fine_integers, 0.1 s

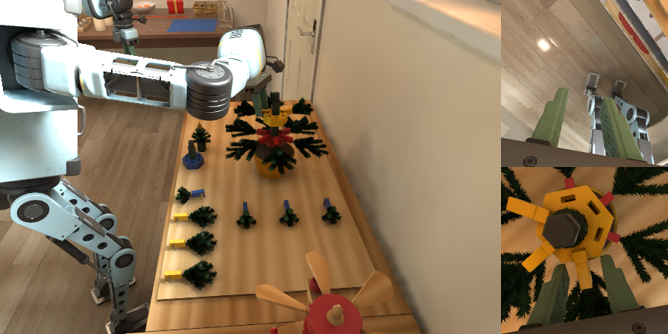R 547 -329 222, 5 -22 -97, -88 -46 5, 34. L 377 266 244, -1 0 -100, 3 -100 0, 34. Base. Camera -39 -1031 700, 49 63 -61, 79 -61 0
54736,-32878,22174,25503,-15304,2375,3377,37711,26620,24449,31392,521,-89,3377,0,0,0

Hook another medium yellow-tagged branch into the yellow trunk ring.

53829,-33319,23919,25764,-14928,2350,3377,37697,26596,24472,31385,520,-88,3377,4,2,-5
